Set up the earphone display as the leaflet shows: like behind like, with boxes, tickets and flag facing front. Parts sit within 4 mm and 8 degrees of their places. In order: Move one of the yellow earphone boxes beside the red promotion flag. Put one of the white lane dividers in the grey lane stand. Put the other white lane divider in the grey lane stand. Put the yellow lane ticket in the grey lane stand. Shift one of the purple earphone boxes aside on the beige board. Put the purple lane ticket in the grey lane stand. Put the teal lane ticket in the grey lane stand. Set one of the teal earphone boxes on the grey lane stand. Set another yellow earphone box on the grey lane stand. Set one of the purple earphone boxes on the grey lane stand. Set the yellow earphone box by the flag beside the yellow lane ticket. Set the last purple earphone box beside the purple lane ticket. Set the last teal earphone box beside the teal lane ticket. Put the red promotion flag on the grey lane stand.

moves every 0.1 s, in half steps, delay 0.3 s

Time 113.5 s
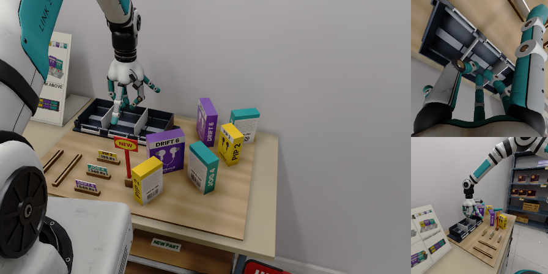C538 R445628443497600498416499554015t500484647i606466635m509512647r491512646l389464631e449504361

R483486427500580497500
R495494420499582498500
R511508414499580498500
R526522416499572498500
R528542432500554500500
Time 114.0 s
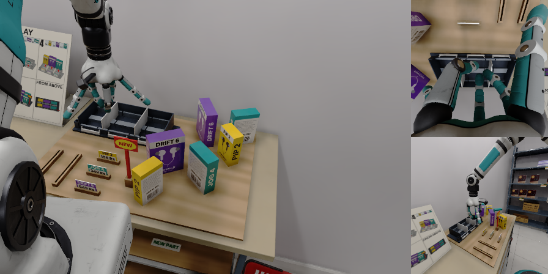C538 R436623426499600499472500596015t500484647i606466635m509512647r491512647l389464631e445491350

R519560462500530500500
R509566485500512500500
R503562495
R502546496
R502524496
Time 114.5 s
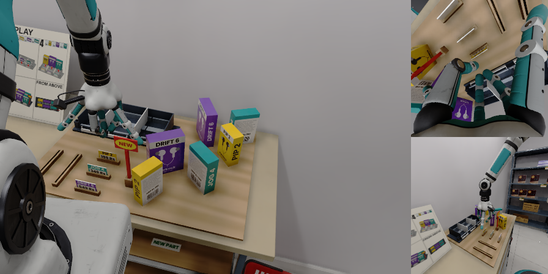C538 R440634410500600500520500598015t500484647i606466635m509512647r491512646l389464631e446491350

R503508498
R502502499
hold
hold
hold
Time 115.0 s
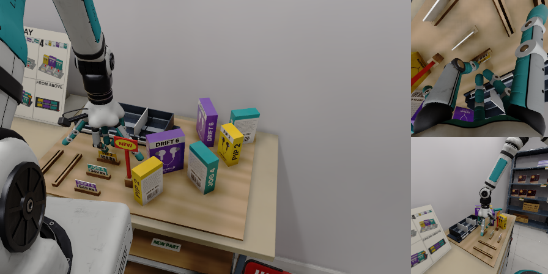C538 R441643410500600499521501598015t500484647i606466635m509512647r491512646l389464631e446495354

R502518496
R503536495t500502500i507498494m499498500r501499500l498499498
R503534498t500505500m497496500r503496500
R502520499t500505500m497495500
Rt500505500m496495500r503496500
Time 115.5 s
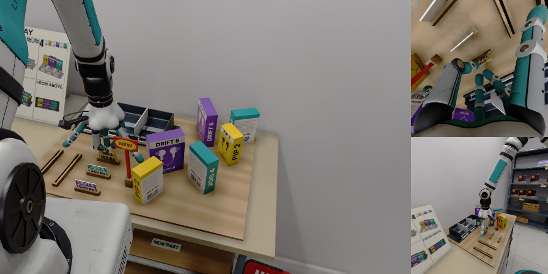C538 R441647410500600499521501598014t500485647i607465635m509512647r491512647l389464631e446498356

Rt500505500m496494501r503496500
R503498498t500505500m495494501r504495500
Rr505494502
Rt500503498m496495496r504496499
Rt500505496i497501503m494494494r505496494l502501502
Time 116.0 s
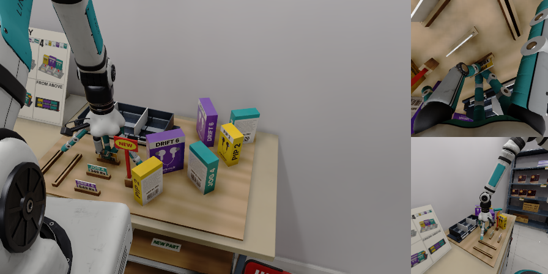C538 R441650410500600500521500598003t500492647i613464629m506507650r493508648l388464630e446500357

Ri495501505l504502504
Ri494502505l505502505
R502494499i495502504r504497496l505502504
R502482499t500504498i495502504m495494496l504501503
R500468500i494502504l503501502
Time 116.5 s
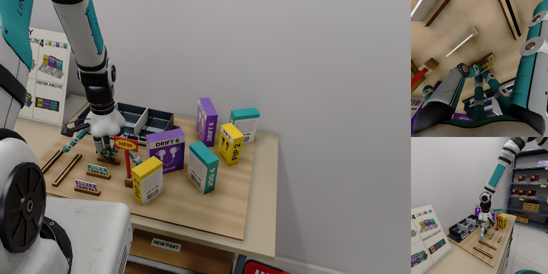C538 R441650410500600500521501598001t500492646i607465634m506506649r493507647l392465634e446500358

R495452507i494502504l504501503
R485444520l505501503
R464448548i496501502
R446462573502500499500
R434484588l503501502
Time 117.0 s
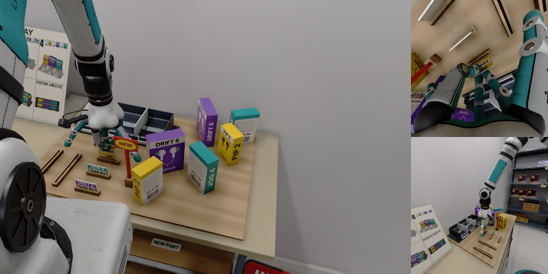C538 R439641412500600500521500598001t500492647i600468639m506506649r493507647l398467638e445495354

R434500590503500500500
R445512576503500500500
R458518556
R474520535
R486518518503500500500
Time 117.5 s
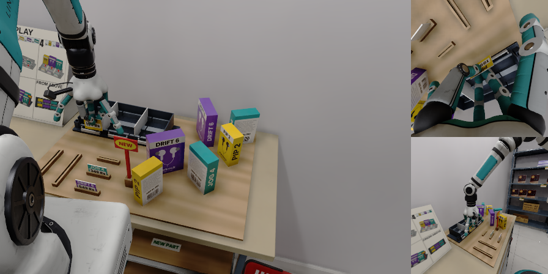C538 R423637434501600501521499598001t500492647i597468640m506506649r493507647l402468641e438505360

R495512507
R500506500
hold
hold
R502498499
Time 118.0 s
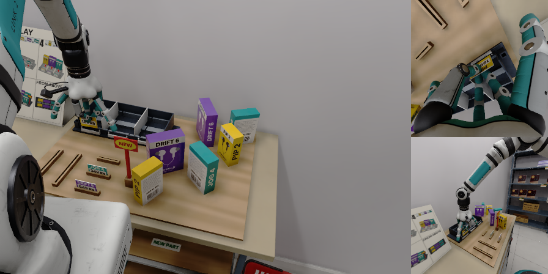C538 R419642440501600502521498598001t500492647i597468640m506506649r493507647l403468641e435512363

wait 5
R503504498504504502500
R504510499508506504500
R504510499
R502508499
R501506502
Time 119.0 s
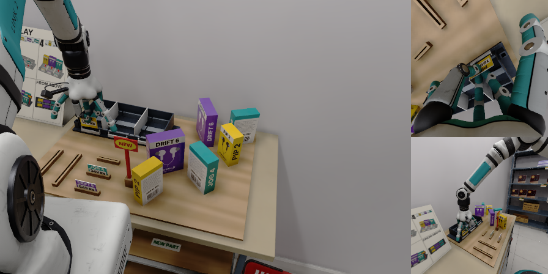C538 R419643440500600504522496597001t500492647i597468640m506506649r493507647l403468641e435512363

R501506504
R502508503
R503510498m496494497
R503512498
R502512499
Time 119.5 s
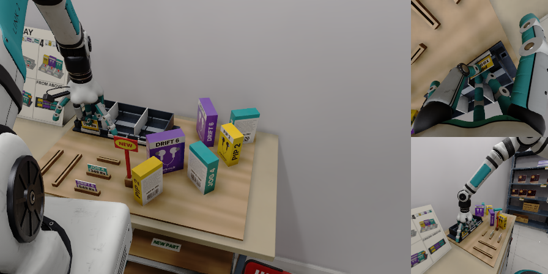C538 R419646441500600505523495597001t500492646i597468640m506506649r493507647l403468641e435514364

R502508499
R502502499
hold
hold
Rt500503499m498498499r502499499
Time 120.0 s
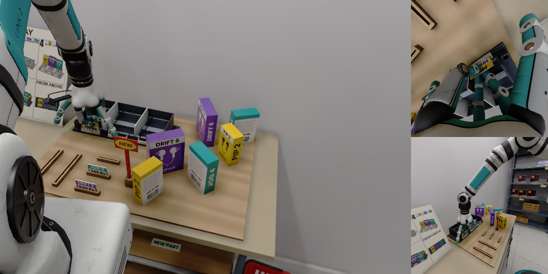C538 R419648441499600505523495597001t500492647i597468640m506506649r493507647l403468641e435515365

Rt500501500m500500501r501500500
Rt500499500m501501499r500501500
Rr499501500
Rt500499499m501501498
Rt500499499m501502499r499502500
Rt500495499i501500499m503505499r498504500l499500499
Ri508497495m502505499r499503500l492498495
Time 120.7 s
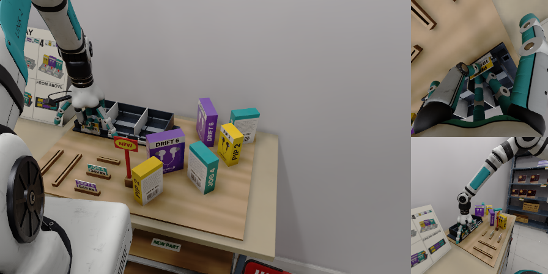C538 R419649441500600505523495597005t500490647i597468640m507507648r492508647l403468641e435516365

Rt500497500i511496492r500502500l489496492
Ri511496492m500502500l489496491
R503484498t500498501i508498494m501503500r499503500l492497493
R503460498t500494500m503505500r497506500
R511434491500510500500t500491500i503499497m505508500r495508500l496499497
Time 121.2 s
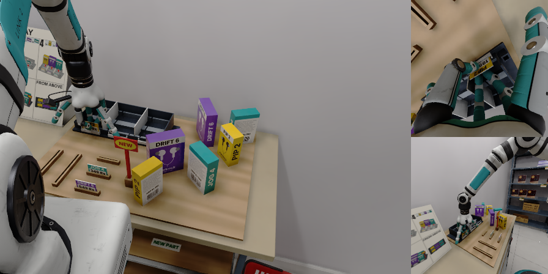C538 R419649441499600505523495597013t500485646i607465634m509511647r491511647l393465634e435516365

R526412485498528501500t500489500m507509500r493510500
R546406474498550504500t500489500m507510500r493510500
R564416465497568505500t500489500m507510500r493510500
R575434459495580504500t500492500m505508500r495507500
R576448458495584504500
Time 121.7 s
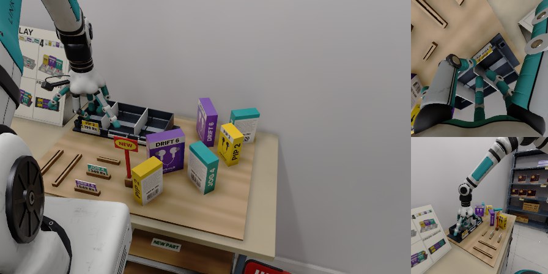C538 R424631438499600505542496590036t500473647i612464629m515521647r485521646l387463629e439502358

R573458457495582504500m502502500r498502500
R575466459495582504500
R575472459495584504500
R576476458494584502500
R576480458494582502500
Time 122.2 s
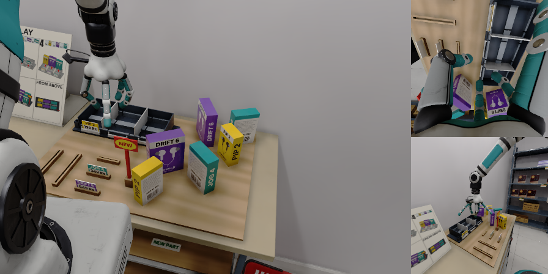C538 R444618427498600503593501536053t500465647i612463629m520528647r480528647l387463629e449488348

R576484458494582502500
R573488457493582501500
R573494457493582501500
R573504457494580499500
R571510461494578499500
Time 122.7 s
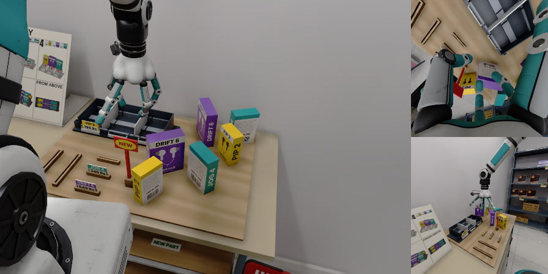C538 R464613416496600500592503460053t500465647i612463629m521528647r479528647l387463629e458482341

R558520467494566499500
R541530475496546498500
R523530484499526498500
R509520493499510498500
R502510496500502500500
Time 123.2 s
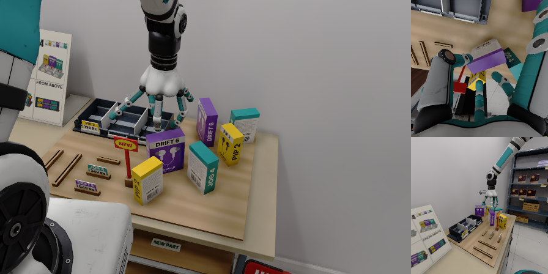C538 R480618407495600497550500413053t500465647i612463629m521528647r479528647l387463629e466482340

hold
hold
R502498499
hold
R502506496500502500500
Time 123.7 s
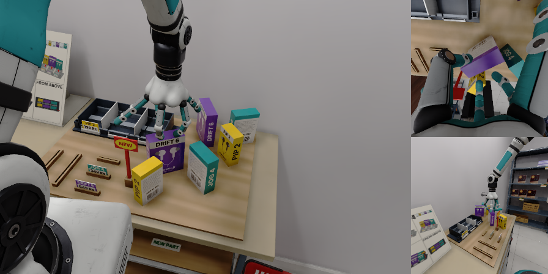C538 R481621406495600497545500411053t500465647i612463629m521528647r479528647l387463629e467483341

R505516491500508500500
R508526491500510500500
R506530495
R502524496t500504500m498497500r502497500
R500514497t500505500m497496500r503496500
R500506497t500505500m497496500
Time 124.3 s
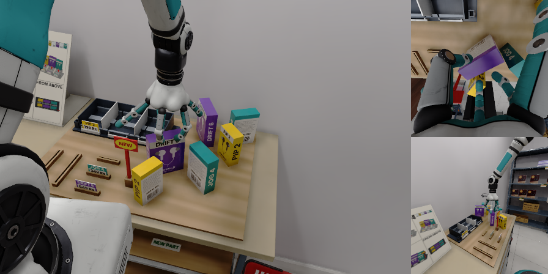C538 R482626405495600497541500409053t500465647i612463629m521528647r479528647l387463629e468485343

Rt500505500m497496500r503496500
Rt500505500m497496500r503496500
Rt500505500m497496500r503496500
Rt500501500m497495500r503496500
Rt500507496i499500501m496495497r504495497
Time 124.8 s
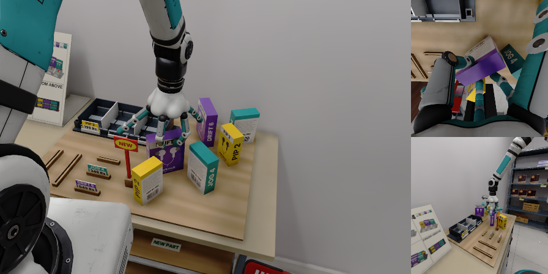C538 R482628405495600498541500409042t500472647i612463629m517523647r483524647l387463629e469486344

Rt500521489i498501502m490486491r510486491l503501503
Rt500532479i496502504m485478483r515478484l506502505
Rt500533477i494502505m485477483r515477483l507502506
R497488500500502500500t500532478i494502505m487476484r513476485l506502505
R492474499500506500500i494502505m489476485r511476485l506502505
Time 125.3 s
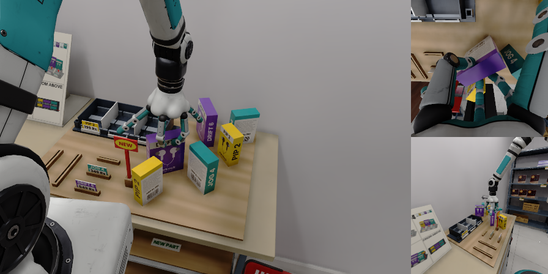C538 R482628405495600498541500409033t500475646i611464630m513521646r487521645l388464630e469486344

R476468501500518500500i494502505m490475485r510475485l506502505
R454474503500536500500i494502504l506502504
R442490505500544500500i494502504r509475485
R442506505500542500500i493502504m491475485
R458518505500532500500i493502504l504501502
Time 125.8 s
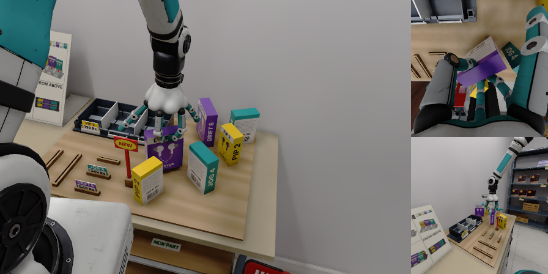C538 R477623406495600498527500404031t500476645i602467638m511520645r489520645l399467639e465483342

R478524502500518500500i493502504m492475485r509475485l505502503
R494520499i494502503r508475485l506502503
R500512497i495502503l505502503
hold
Rm493475486r507475486l504501502
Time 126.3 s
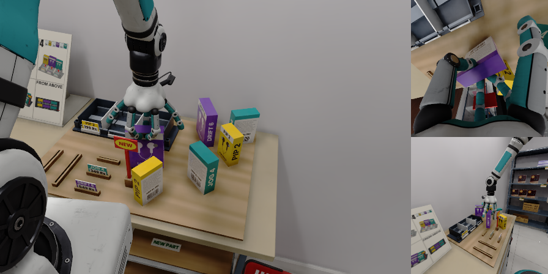C538 R467627407495600499503499400030t500476645i593470643m512520645r489520645l405469642e461485345

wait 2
R502500499t500517491m495488494r505488494l499500500
Rt500501500m499500500r501500500
Rt500499500m500501500r499500500
Rr499500500
Rt500500499m501500499r499500499
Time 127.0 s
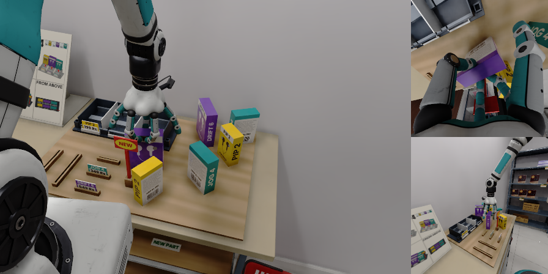C538 R467629407495600499504499400031t500476645i589471645m512520645r489520645l410471645e461486345

Rt500500499
Rt500499500m502501500r498501500
Rt500499499
R500484497r498501500
R500458497r499500500
R490436500500486500500
R471426505502460499500t500500501i505498498r499500500l496499497
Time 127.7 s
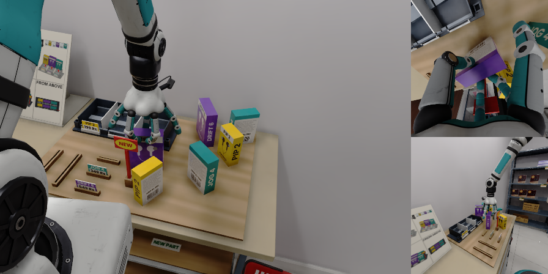C538 R467628407495600499504499400038t500472645i589471645m514522645r486523645l409471645e461485344

R454434506503438500500t500500502i524492484m502499502r498499502l478493484
R444454503503422500500t500503502m500496502r500497502
R445474498503414500500t500507501m497493501r503494501
R449486494504412499500t500510500m494491500r506491500
R454496488504414499500t500506500m497495500r503496500
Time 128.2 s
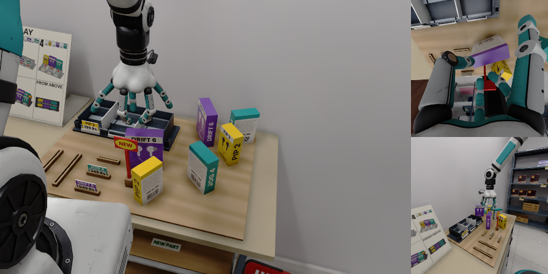C538 R458612408496600499544501410038t500472647i606466635m515522647r484522646l393466634e456478336

R458502482503414500500t500505500m497496500r503496500
R460508478503412500500t500503499m498497499r502498499
R463512476503412500500t500511494i497501503m493491495r506491495l504501503
R466516470502414499500t500502500i500500499m499499500r501498500l500499500
R471520467502414499500t500504498i499500501m497497498r502497498l501500501
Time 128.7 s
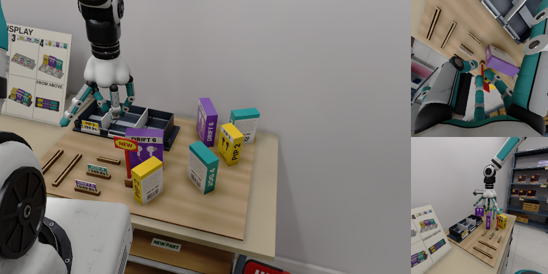C538 R445611405497600500596502471019t500482647i613464629m510514647r490515647l387464629e450476334

R475526461502412499500t500509495i497501502m495493495r505493495l504502504
R477532457503412500500t500498501i502499498m501501501r499502501l499500499
R481538454500412500500t500502500i501500499m498498499r502498500l501500500
R486546447500414500500t500504498i495502504m496496497r504496498l503501502
R489558445500416500500t500496502i502500498m501503502r499503502l498499498
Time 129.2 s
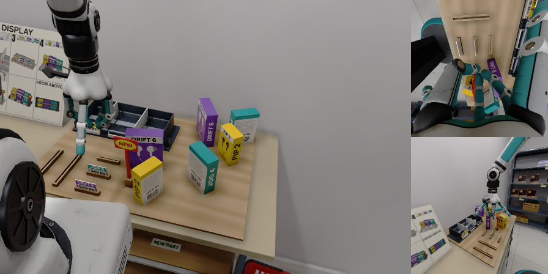C538 R437618396499600500586501550002t500492642i610464632m506507643r493508643l390465632e446476333

R494572441502418499500t500493504m503505503
R499576450500434500500i505498496
R501568466500460500500t500497502
R504550482500480500500
R503528490m500501500
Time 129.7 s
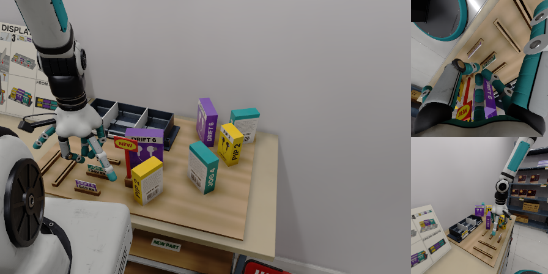C538 R434635383500600500529500596013t500485646i612464630m509511646r492512646l388463630e443481339

R502512496
hold
hold
hold
R503518498
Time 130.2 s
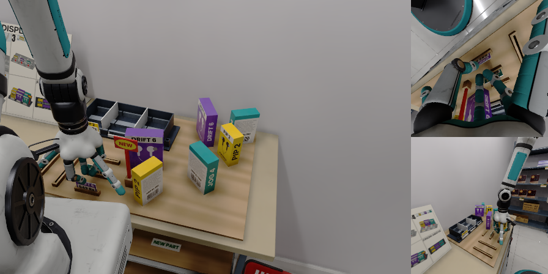C538 R434643380500600499521500598015t500484647i613463629m509512646r491512646l388463629e441485344

R503538498t500502500m499499500r500499500
R503536498t500506500m497496500r502497500
R503520498
Rt500506500m497496500r503496500
R502500496t500506500m497496500r503496500
Rt500506500m496495501r503496500
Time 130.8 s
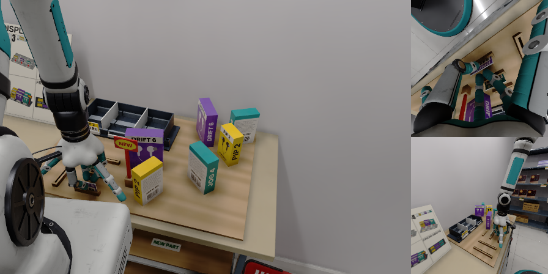C538 R435649380500600499521501598010t500488647i613463629m508511647r492511646l388463629e441490349

Rt500501500m495494502r504495501
Rt500503498m497497498
R502500499t500507496i498501502m496495494r504496496l502501502
Ri495502505l506502505
Ri494502505
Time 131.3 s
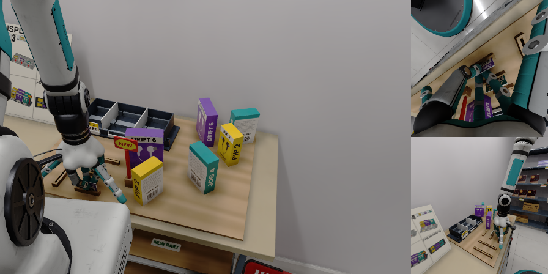C538 R435650380500600499521500598003t500492648i613463629m506507651r493508649l388463629e441490349

R502496499t500506497i494502505l506502505
R502482499i495501504m496495497l506502505
R502464499i494502504l506502505
R502444499l506502504
R502426499
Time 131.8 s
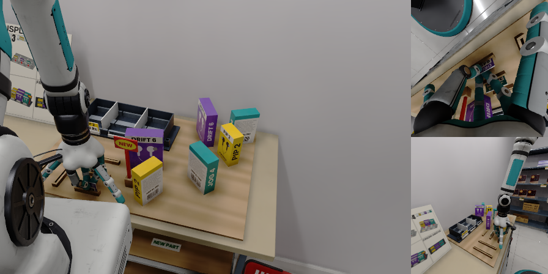C538 R435650380500600499521501598002t500494647i607466635m506508648r493508647l394465635e441489348

R502406499i496501503r504496497
R502394503l502501501
R506398523
R508412552
R513434587500500500500
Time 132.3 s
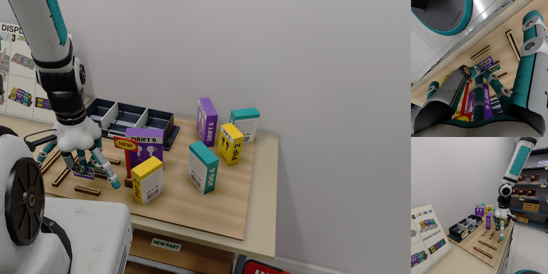C538 R434631380500600500521500598002t500494647i600468639m506508648r493508647l401468640e444476332

R517452609
R520474622502500499500
R519494625
R519522620503500500500
R518546610
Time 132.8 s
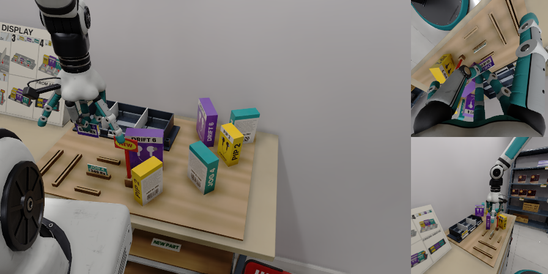C538 R437612401500600500521500598002t500494647i598468641m506508648r493508647l402468640e447476333

R515574590
R510594568
R508594542504500499500i501500499m497496497r505496496
R506582521
R502560506
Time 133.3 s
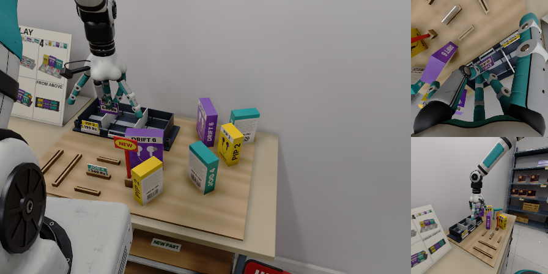C538 R441624430500600500521500598002t500494647i598468641m506508648r493508647l402468640e447496355

R502540499i499500500
R502522499
R503512498
hold
hold
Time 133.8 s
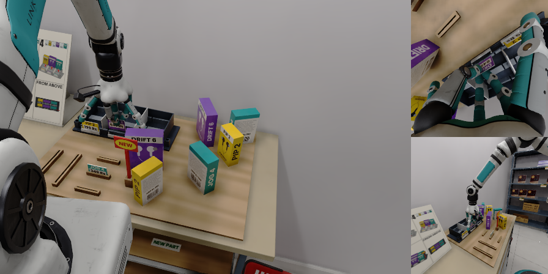C538 R442641435501600502521498598002t500494647i598468640m507508648r494508647l402468640e447506362

hold
hold
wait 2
R502504496498502504500
R502510496498504507500
R503512498499504506500
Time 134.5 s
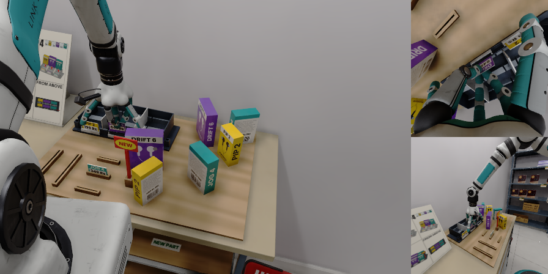C538 R442642435501600502521498598002t500494647i597468641m507508648r494508647l402468640e447507362

R502510499
R503508500
R502504503
R502506503
R503510500t500506496m497496498r504495497
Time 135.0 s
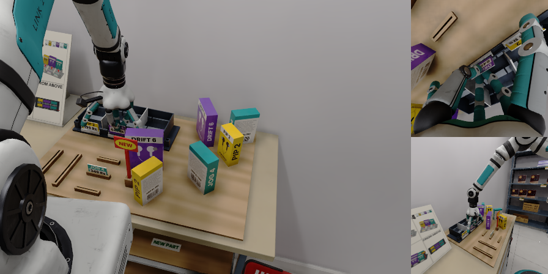C538 R442645435497600501523500597002t500494647i597468641m507508648r494508647l402468640e448509363

R502514499
R502514499
Rt500506497m495495496
R503504500
Rr503496498
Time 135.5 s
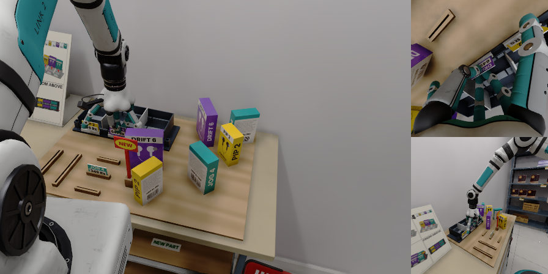C538 R442648435497600501523500597001t500494647i597468641m507508648r494508647l402468640e448511365

hold
Rt500505497m497497498r503497498
Rt500502499m499499499r501499499
Rt500499500m500501500r500501500
Rm500501500
Rm500501500r499501500
Rt500500499m501501500r499501500
Rt500498499m502503499r498503499
Rt500493499i505498497m502504500r498504500l495498497
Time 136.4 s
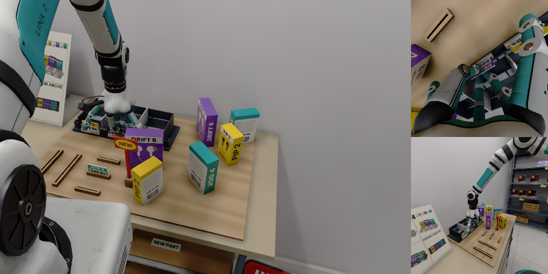C538 R442649436497600501523500597004t500491648i597468641m507508648r493508647l402468640e448512365

Rt500493499i509497494m501503500r499503500l491497494
Rt500496499i512496492r500501500l489497492
R500494497t500499500i510497493r500501500l491497492
R500472497i507498494m500501499l493498494
R502444496
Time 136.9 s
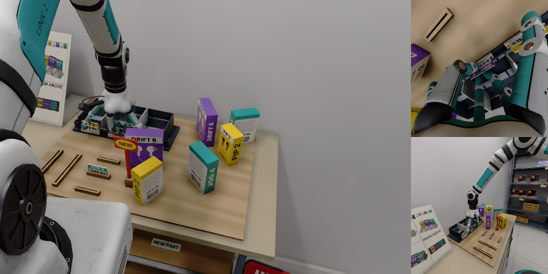C538 R442649436497600501523499597014t500485647i603466637m509511647r491512647l396466637e448512365

R500414490i503499497
R498394481
R492390458
R487398432499498498500
R483420407
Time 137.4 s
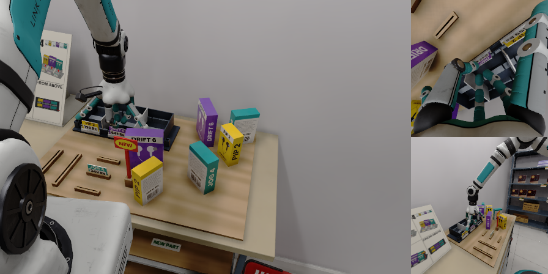C538 R442635435497600502523499597015t500485647i610464632m509512646r491512647l388464630e448500358

R479444389496498498500
R475476382496498498500
R476506386
R482538412
R491562446499500498500
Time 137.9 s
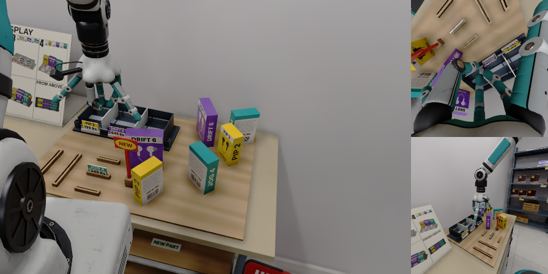C538 R437614413499600501522499598015t500485647i611464631m509512646r491512647l388464629e446479337

R497588474
R501600489
R503588498
R503566498
R502538496
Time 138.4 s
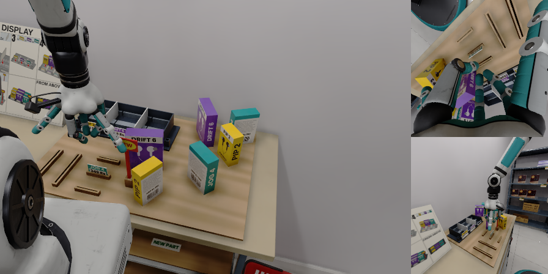C538 R433630396500600500521500598015t500485647i611464630m509512646r491512647l388464629e443484342

R502518496
R502504499
hold
hold
hold
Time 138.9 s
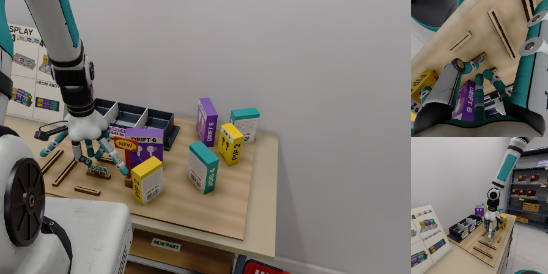C538 R433643396500600500521500598015t500485647i611464630m509512646r491512647l388464629e442490349

R503520498500498500500
R505538496t500502500i501500499m499499500r501498500
R503534498t500505500m497497500r503496500
R503518500t500505500r503496500
R502506499t500505500m497496500r504495500
R502502496t500505500m497496500r504495500
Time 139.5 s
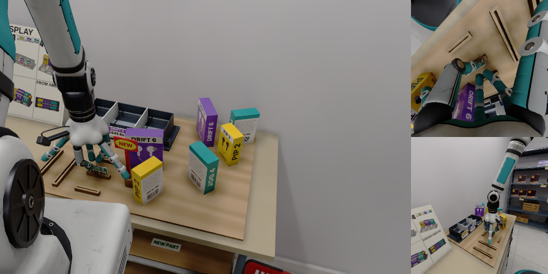C538 R434648396500600500520500598013t500486647i611464631m509512646r491512647l388464629e441494353

Rt500501500m497496500r505494502
R502498499m495495501r505495501
Rt500503499m495495501r505495499
Rt500507497i501500499m496497496r506494493l502500502
Ri498501501m496497495l505501505
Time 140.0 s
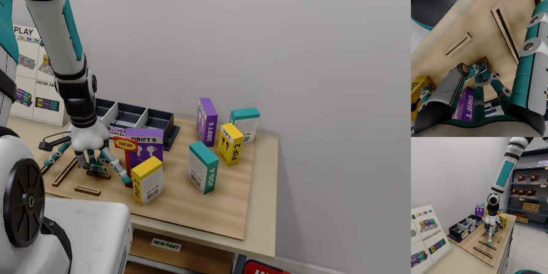C538 R434650396500600500520500598003t500491647i610464632m507508648r494507651l388464629e441495353

Ri497501503l506502505
R502496499i497501502l506502505
R502482499i499500501r505495496l505502504
R502462499i499500501l506502504
R502438499i496501503
